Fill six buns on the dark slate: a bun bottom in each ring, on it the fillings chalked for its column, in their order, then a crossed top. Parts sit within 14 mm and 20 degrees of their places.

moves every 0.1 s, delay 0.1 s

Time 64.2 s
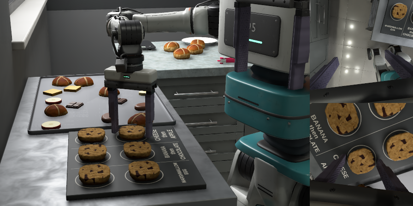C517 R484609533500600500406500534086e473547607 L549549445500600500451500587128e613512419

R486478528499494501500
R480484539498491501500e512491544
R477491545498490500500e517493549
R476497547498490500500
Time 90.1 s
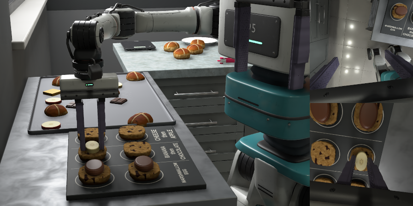C517 R463606500500600500401500483032e475542575 L549549445500600500451500587128e613513419

hold
hold
hold
hold
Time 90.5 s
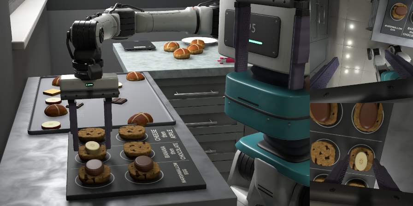C517 R463606500500600500401500483063e475542574 L549549445500600500451500587128e613513419

R499496501
R499489504
R495484513500502500500
R489485527499505500500
R484489540499506500500e493495541
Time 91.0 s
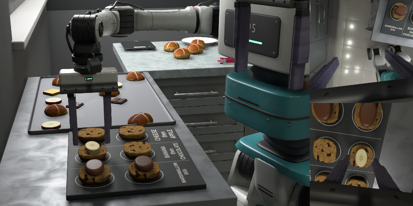C517 R462602503500600500401500484063e474540577 L549549445500600500451500587128e613513419

R481494547499507500500e495495548
R480497549499508499500
R481499550499508499500
R481499550499508500500
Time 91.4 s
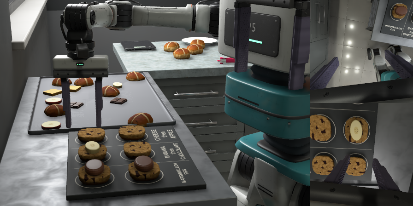C517 R453599524500600497400500496063e472539601 L549549445500600500451500587128e613513419

R480501550499508500500
R480501550499508500500
R480501550499508500500e511500540
R480500550499508500500e512499536
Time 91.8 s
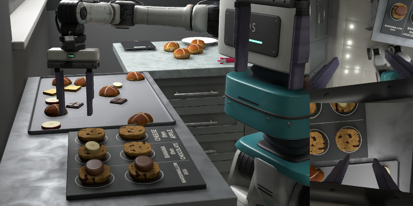C517 R446599544499600495400500507063e475540616 L549549445500600500451500587128e613513419

R480500549499508500500e514499534
R481501550499508500500
R480500550499508500500
R480500550499507500500
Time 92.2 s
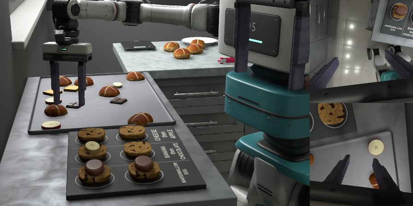C517 R436599568498600493402500520063e483541634 L549549445500600500451500587128e613512418

R480500550499507500500
R480500550500508501500
R480501550500508501500
R481501549499508501500
